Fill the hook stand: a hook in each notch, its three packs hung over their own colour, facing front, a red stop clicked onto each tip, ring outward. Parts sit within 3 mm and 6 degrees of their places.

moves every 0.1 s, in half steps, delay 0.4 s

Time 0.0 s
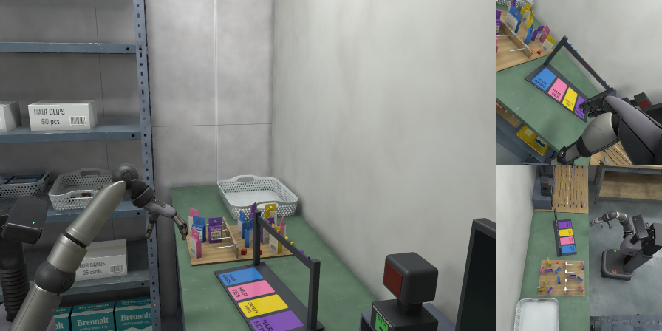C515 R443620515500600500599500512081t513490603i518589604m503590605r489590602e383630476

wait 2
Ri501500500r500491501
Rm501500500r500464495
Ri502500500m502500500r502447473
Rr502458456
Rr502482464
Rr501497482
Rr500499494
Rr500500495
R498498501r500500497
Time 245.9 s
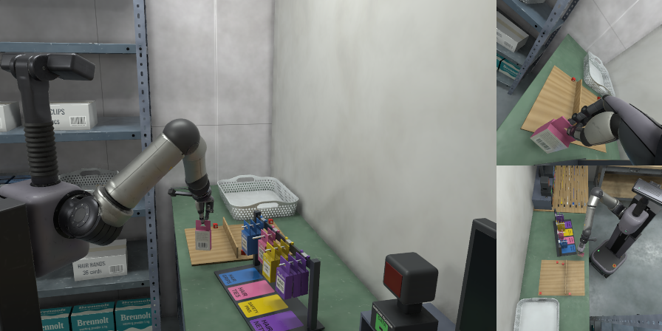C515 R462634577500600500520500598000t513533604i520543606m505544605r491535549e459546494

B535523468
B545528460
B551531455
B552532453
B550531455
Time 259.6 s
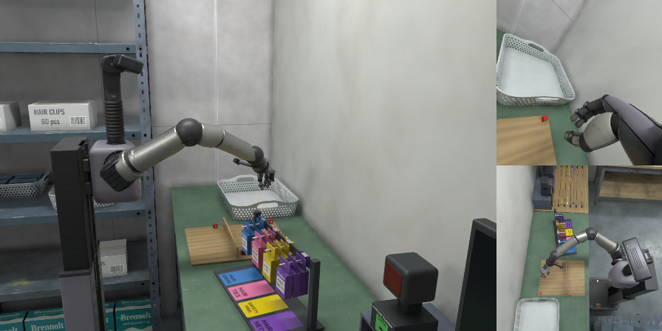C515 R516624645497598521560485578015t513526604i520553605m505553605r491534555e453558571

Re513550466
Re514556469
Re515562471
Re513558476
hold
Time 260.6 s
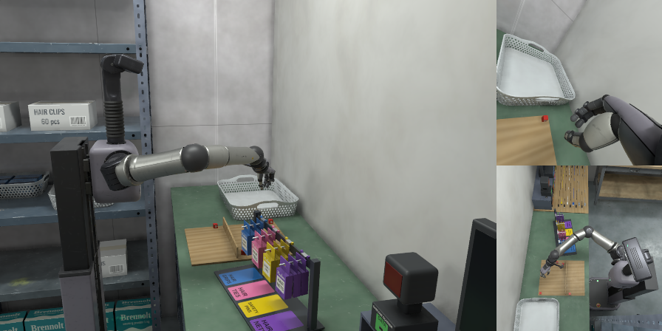C515 R516624645497598521561485578015t513526604i520553605m505553605r491534555e458576559

R506530528500508500500
R513560553501526502500
R518582574503544501500e512484593
R520594584504554501500e504466630
R520592586506556498500e491460658
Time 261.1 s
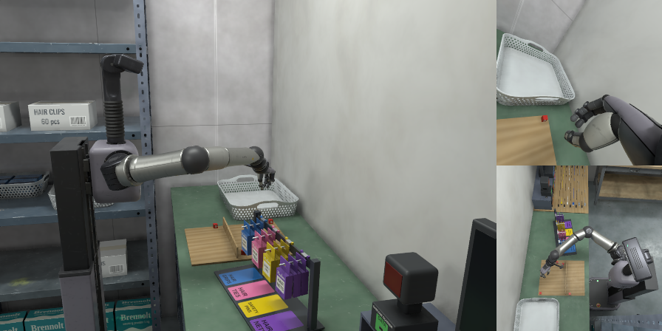C515 R516625645497598522561485578015t513526604i520553605m505553605r491534555e458576559

R521590582506556498500e487486664
R524594583506560498500e487532658
R521598582506558498500e489574634
R518596574505552496500e486594609
R512584557505538496500e488596574
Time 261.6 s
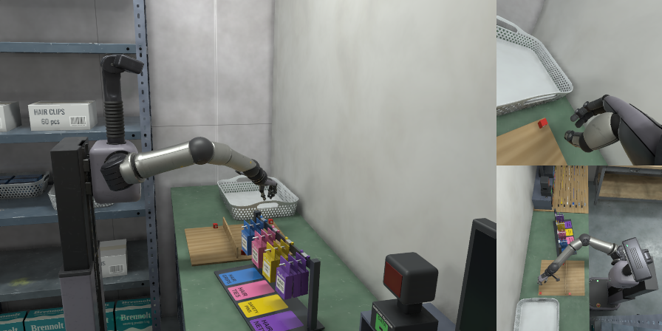C515 R520642660502597523582485556015t513526604i520553605m505553605r491534555e460573578

R507566536503524497500
R502546518
R500530506
R501518502
hold
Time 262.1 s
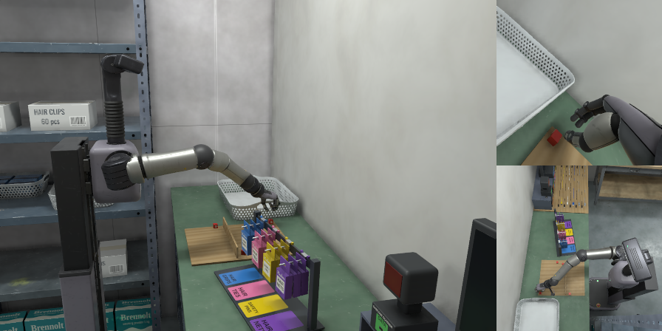C515 R525662674511596524596483523015t513526604i520553605m505553605r491534555e457588605

hold
hold
hold
R497516497500502500500t500494500i500506500m500506500
R496534495
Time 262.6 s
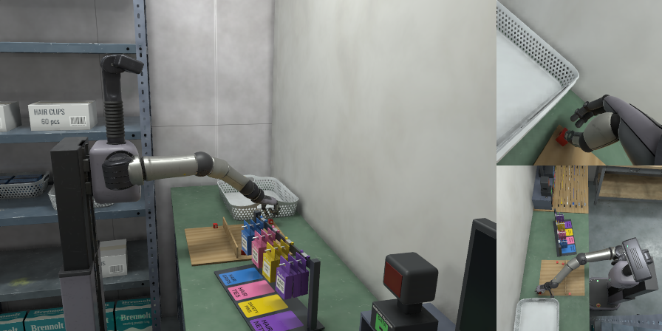C515 R525667675512596524596483521015t513526604i520553605m505553605r491534555e457592607

R496540495500504500500
R497532499
R497520499
hold
hold
hold
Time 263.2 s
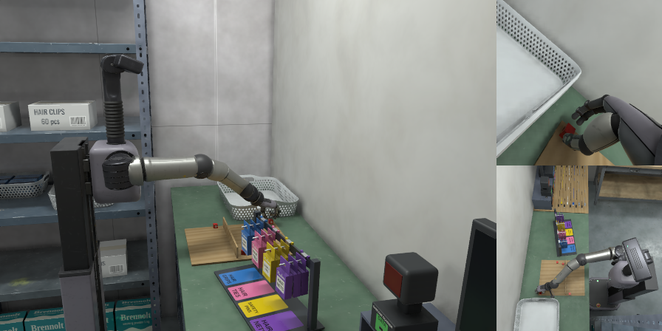C515 R525671674512596524596483520026t512520604i520558605m505558605r491534555e456595608

R498498501
hold
Rt500505500i500495500m500496500
hold
Ri500494500m500495500
Rt500504500i500494500m500495500
Ri500494500m500495500
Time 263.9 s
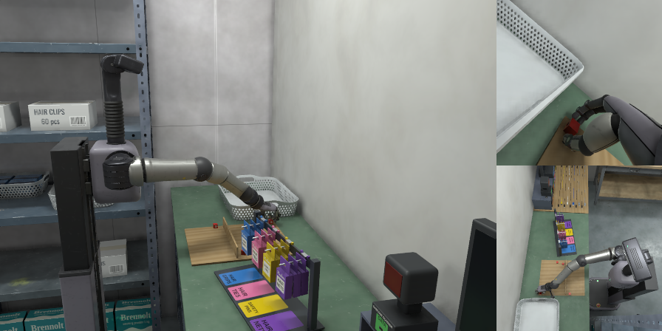C515 R525673674513596524597483519026t512520604i520559605m505558605r491534555e456597608

Rt501500500i500498500m501500500
Rt501509497i499496498m500497498r500500499
Rt502518494i499492497m500493497r500500497
Rt502523491i498489495m499490495
Rt502521492
